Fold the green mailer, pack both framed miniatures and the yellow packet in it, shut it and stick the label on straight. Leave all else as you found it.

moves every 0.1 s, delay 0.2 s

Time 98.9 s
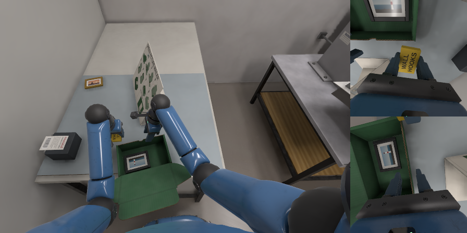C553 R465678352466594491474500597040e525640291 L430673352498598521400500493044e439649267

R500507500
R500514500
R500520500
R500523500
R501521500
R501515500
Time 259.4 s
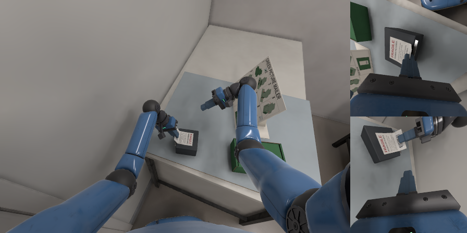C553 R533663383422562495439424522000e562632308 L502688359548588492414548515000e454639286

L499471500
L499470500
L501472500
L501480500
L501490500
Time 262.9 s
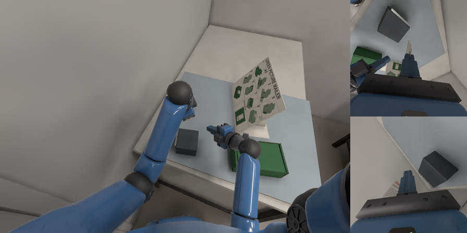C553 R539668358455552573510584446000e547653239 L511643361516591537465470589000e469637284

hold
hold
L500499499
hold
hold
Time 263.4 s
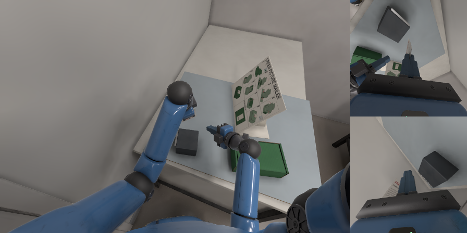C553 R539668358455552573510584446000e547653239 L511643361516591537465470589000e469637284

hold
B499499496
B497494486
B494488471
B491482457
B488478445
B486474437
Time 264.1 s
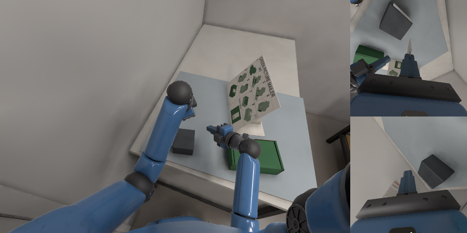C554 R540668358455552573510584446000e549653239 L512643360516591537465470589000e472637283

B485472431
L500499498501500500500 B485472430
B485473431
B486475436
B488479445
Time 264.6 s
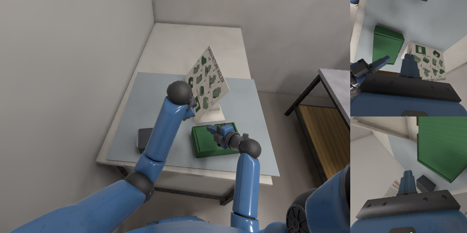C554 R539669358455552573509584446000e546653239 L511643360516591538465470589000e468637283

B491483456
B494488469
B497494484
R497500501500500499500
hold
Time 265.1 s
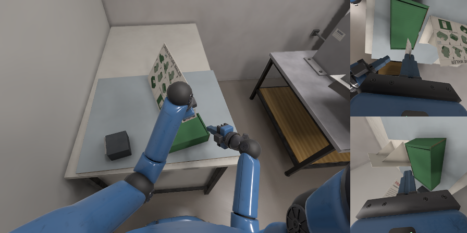C553 R539668358455552573509584446000e545653240 L511643361515591538465469588000e468637284

hold
hold
hold
B500500500
hold
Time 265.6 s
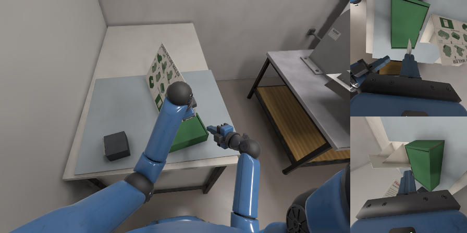C553 R540668358455552573510584446000e548653239 L512643360516591538465470588000e470637283

hold
hold
hold
hold
hold
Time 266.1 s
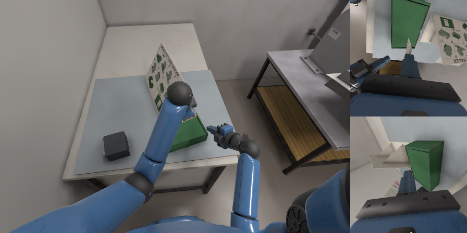C553 R540668358455552573510584446000e547653239 L511643360516591538465469588000e469637283

R501502500 L500502500499500501500
R498513501 L497515501495500503500
R496525503 L495529502491500505500
R495529503500501500500 L494535501488499507500
R496525503 L494535500486499509500
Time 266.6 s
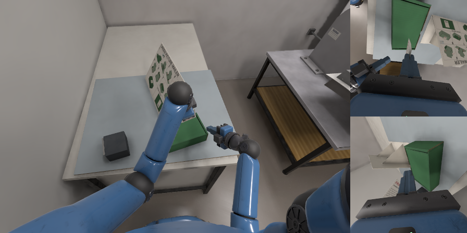C553 R539671358455552573510584446000e546653239 L511646361514593535465472589000e469637284

R498514502 L496530498485499509500
R500504500 L498523497487499508500
L499512497492500505500
hold
hold
